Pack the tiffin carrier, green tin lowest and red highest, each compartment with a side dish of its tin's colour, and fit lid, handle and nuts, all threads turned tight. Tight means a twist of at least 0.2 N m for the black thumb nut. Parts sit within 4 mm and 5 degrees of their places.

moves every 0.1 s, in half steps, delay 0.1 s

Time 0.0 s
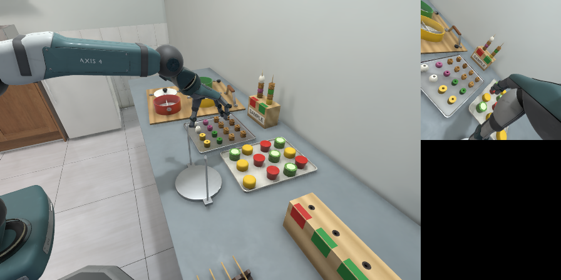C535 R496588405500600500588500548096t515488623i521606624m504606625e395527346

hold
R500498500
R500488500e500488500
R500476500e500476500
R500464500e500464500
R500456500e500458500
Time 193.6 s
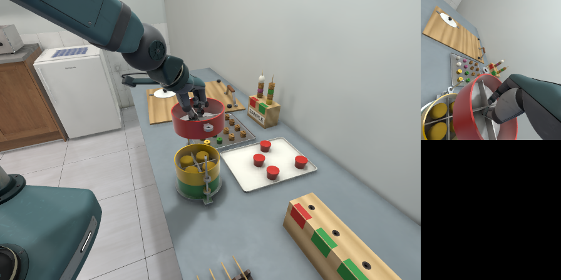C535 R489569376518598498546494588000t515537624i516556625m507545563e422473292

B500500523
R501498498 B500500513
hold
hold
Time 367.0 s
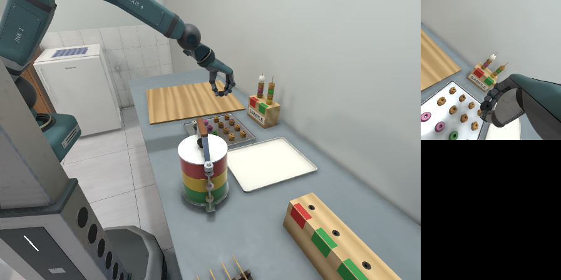C535 R508581445501600500595499531017t515530624i523564626m506561625e408487407

R488458440499510502500
R492472459499506502500t501508498m500497499
R497482473500504500500t500506499i500496499m500498500
R499492487m500498499
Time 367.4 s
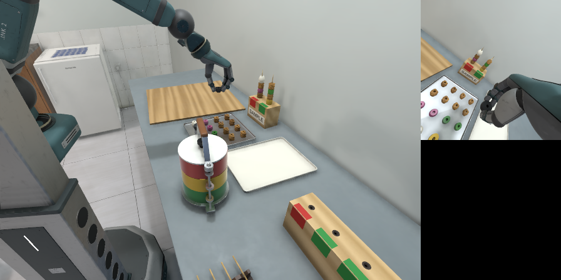C535 R505572432500600500597500524017t515530624i523564626m506561625e401482402

hold
hold
hold
B495500497
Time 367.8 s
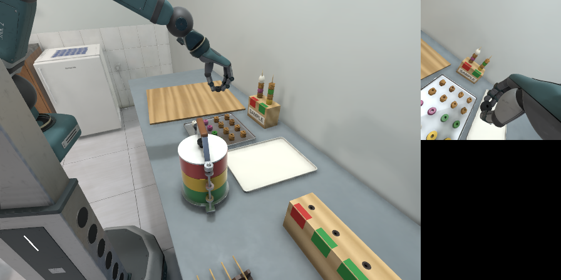C535 R505571431500600500597500523018t514530624i524564626m506562625e400482401

B483500487
B469501475
R501498492 B461501469
B464501473
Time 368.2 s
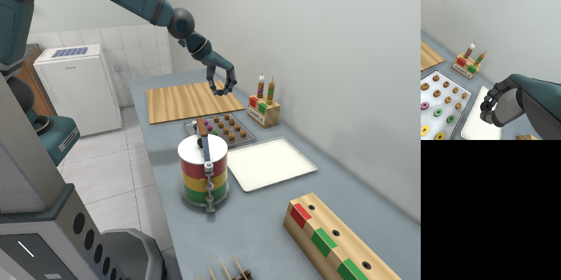C535 R507571419500600500598500520018t514530624i524564626m506562625e401482393

Rt502507498 B477500484
B487500490
B483500483
B470501466
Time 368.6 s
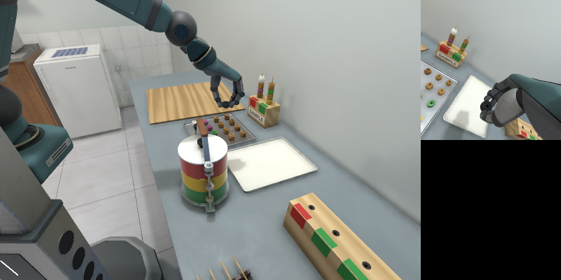C535 R510571399500600500599500514018t515530624i524564626m506562625e402482380

B461501457
R499498491 B463501462
B476500476
R499500508
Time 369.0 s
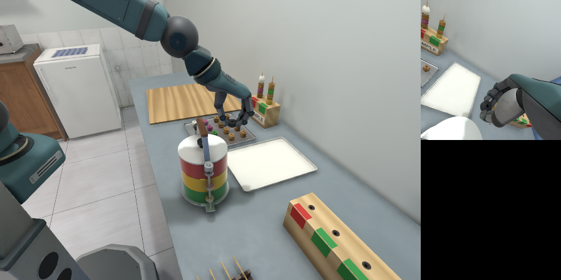C535 R512571369500600500600500503018t515530624i524564626m506562625e403482362

hold
hold
R499500497
R499500497500500500500
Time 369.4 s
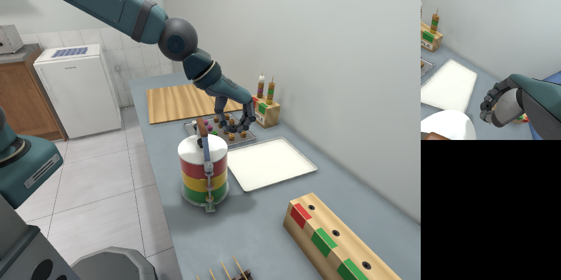C535 R512571366500600500600500502018t515530624i524564626m506562625e403482359

hold
hold
hold
R497484497
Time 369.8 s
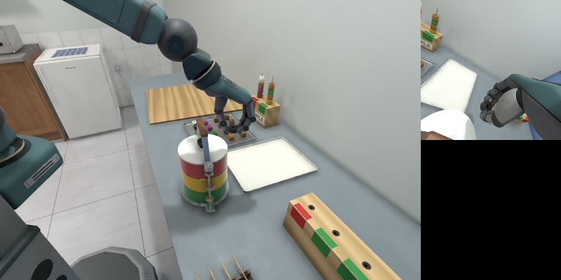C535 R512571366500600500600500502018t515530624i524564626m506562625e403482359

R490472492500502500500
R472468472501506498500
R454478451501512498500
R441496435503516499500
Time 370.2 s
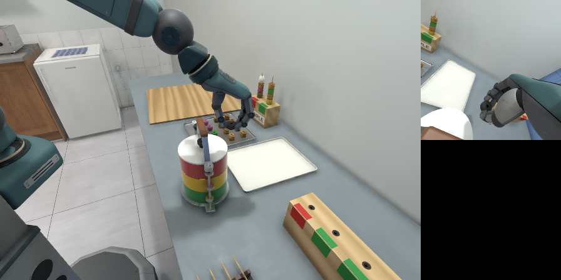C535 R510567363501600500600499500018t515530624i524564626m506562625e399480359

R438518432503516499500i499495499m500498500
R451540447500512500500
R470552465500508500500t501508498i499494498m500497499
R487546482t501506499i499495498m500498499
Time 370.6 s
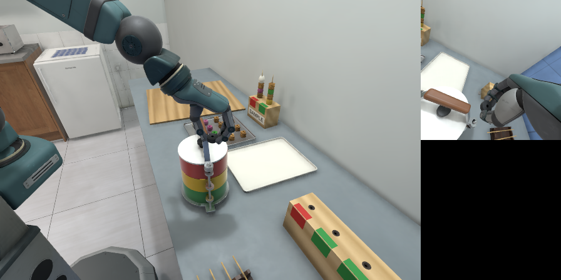C535 R498570351502600501599498490018t515530624i524564626m506562625e390476356

R497532492
R499514497
hold
R500500500
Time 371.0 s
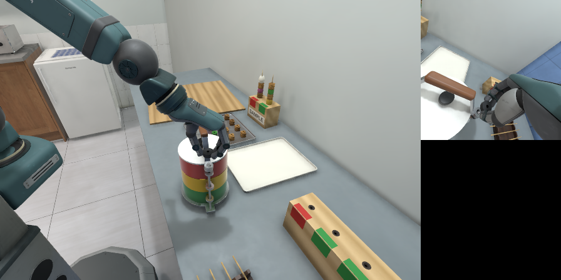C535 R496577349502600501599498488018t515529624i524563625m507561625e392477356

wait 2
R498506499499498502500
R499510497
R501514498497496503500
R501514498
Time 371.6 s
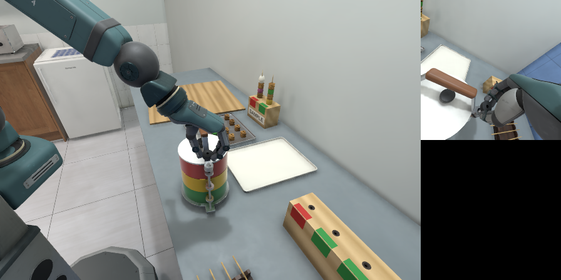C535 R496578349501600501599499489018t515529624i524563625m507561625e393477355

R500512500
R500510500
R500510500
R500510500
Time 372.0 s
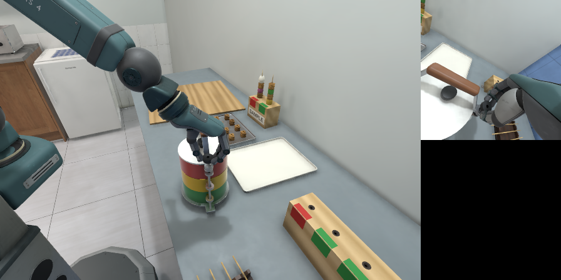C535 R496581349500600500600500490018t515529624i524563625m507561625e395478355

R500506500
R500504500
hold
hold
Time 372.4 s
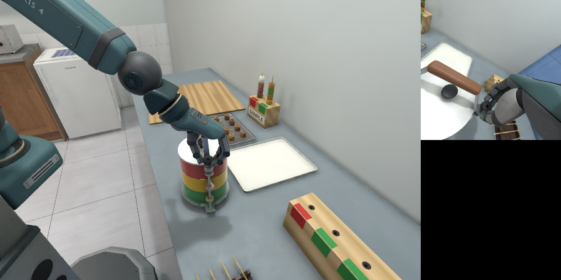C535 R496582349500600500600500490018t515529624i524563625m507561625e396478355

hold
Rt501504499i500498500m500499500
Rt500499500i500499500m500499500
Rt500498500i500502500m500502500
Rt500496500i500504500m500504500
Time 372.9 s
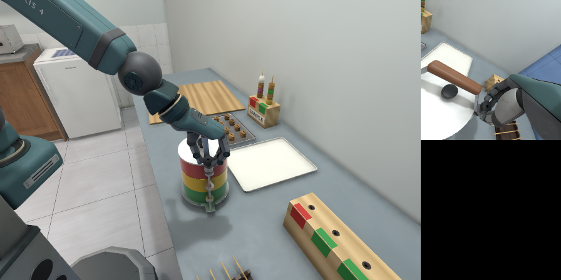C535 R496582349500600500600500490020t515528625i524564626m507562625e396478355

Rt500494500i500507500m500509500
Rt500495500i500505500
Rt500497500
hold
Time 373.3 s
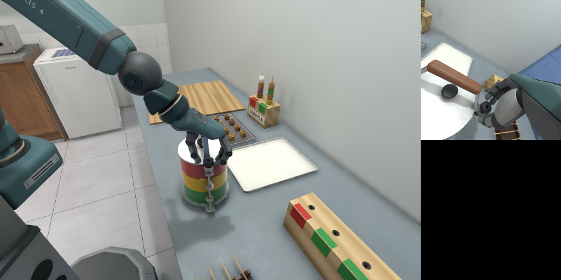C535 R496582349500600500600500490032t515523625i524570625m507570625e396478355

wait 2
R500494500
R498484499t501500500
R498478499
R500478500
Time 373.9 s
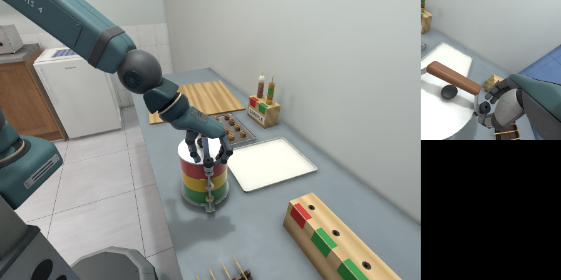C535 R496581349500600500600500490033t515522625i524570625m507571625e395478355

R500484500499500502500
hold
hold
hold
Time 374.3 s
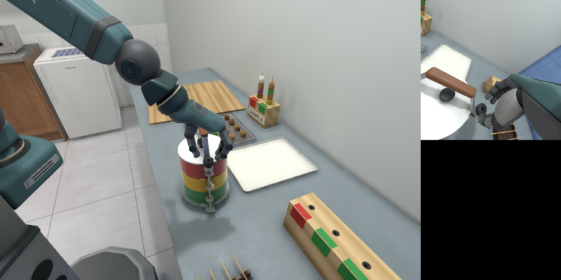C535 R496577348500600499600500490033t515522625i524570625m507571625e393477355

R512500509500498500500
R524500515500496500500
R538502523500496500500
R544502525501496498500
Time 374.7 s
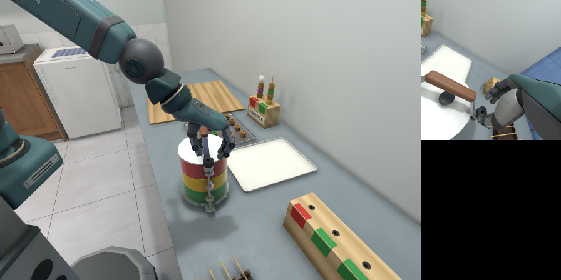C535 R498577350499600499600500492033t515522625i524570625m507571625e395478356

R536512522501496498500
R522522515
R510526508
R502520501
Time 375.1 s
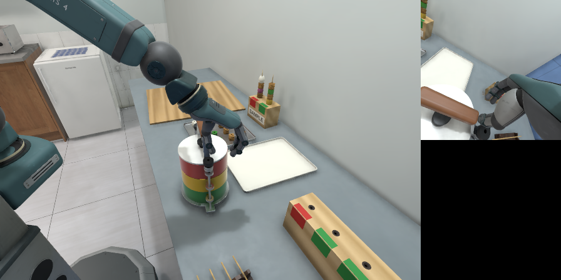C535 R505580354500600500600500494033t515522625i524570625m507571625e402481356

R493512491500502500500
R487504482500504500500
R497500480500504500500
R512500479500504500500t498500500
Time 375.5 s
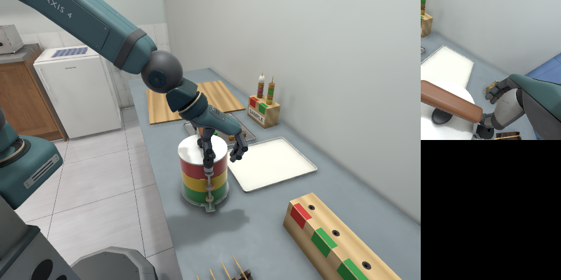C535 R505583353500600500600500493032t517523624i524570625m507571625e402481356

R514500473500504500500t495499500
R506500468500506500500t494498500
R492500471t493497500
R479502475500504500500
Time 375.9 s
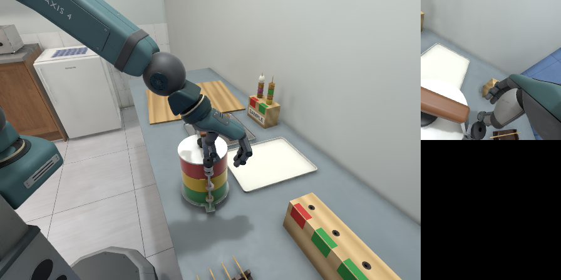C535 R507582348500600500599500489030t518526624i524570625m507571625e404482354

R473502486t495495500
R472502494t497493501
R485502490500502500500t499493501
R503502482500504500500t502493501
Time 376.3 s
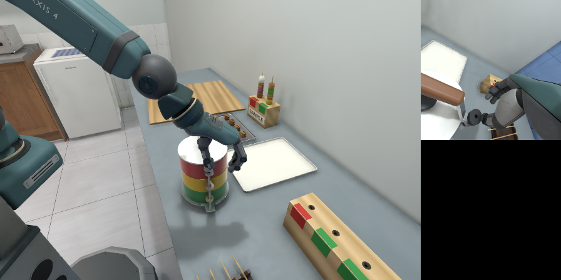C535 R503582344500600500599500487030t511525624i524570625m507571625e401481354

R536500496500500500500t503499500
R554500522499494502500t503502500
R526500555499488502500
R485500569500486500500t502502500
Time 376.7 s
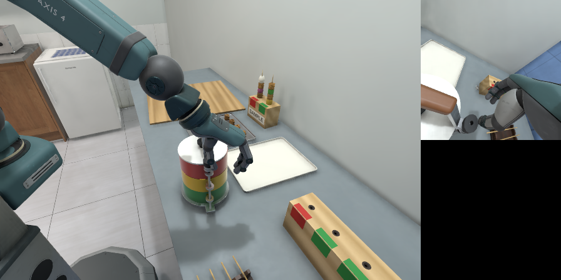C535 R508583344500600500599500488035t513520624i524570625m507571625e405483353

R467498541
R475498503501500498500
R499502485500504500500
R513502482500504500500
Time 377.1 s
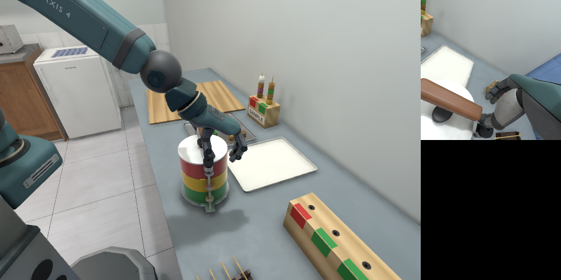C535 R505582352500600500600500493032t517523624i524571625m507571625e402481356

R514502475500504500500t495499500
R508502469500506500500t493499500
R492502469500506500500t492498500
R479502475500504500500t493496500
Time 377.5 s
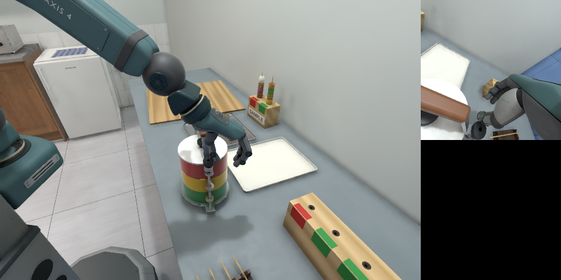C535 R507583348500600500599500490030t519526624i524571625m507571625e404482354

R473502488t495495500
R474500495500502500500t497493501
R485500488t500493501
R498502478499504502500t502493501
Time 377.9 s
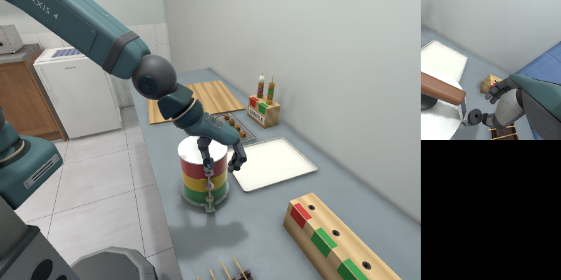C535 R503583344500600500599500487030t511526624i524571625m507571625e401481354

Rt503498500
R503500493500502500500t503502500
R501498498
hold
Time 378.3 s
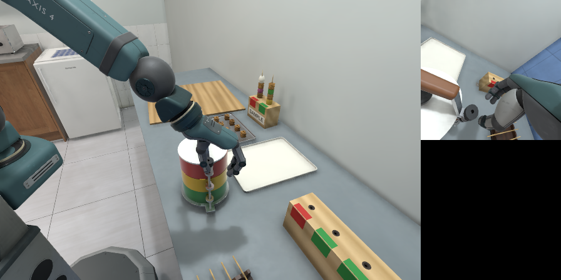C535 R503583342500600500599500485035t513520624i524571625m507571625e401481353

R504502500t501501500
R530502516500496500500
R553500535500492500500
R529500558500488500500
